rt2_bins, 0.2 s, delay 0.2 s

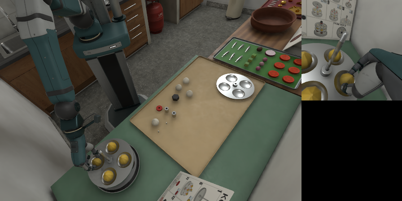R 691 -57 112, 6 16 -98, 94 -35 0, 14, tips 16 27 124, 15 67 125, 7 45 63. Camera 931 201 705, -61 3 -79, 23 96 -14

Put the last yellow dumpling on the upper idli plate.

0 128 128 128 128 128 128 213 128 123 129 127 133 129 128 128 128
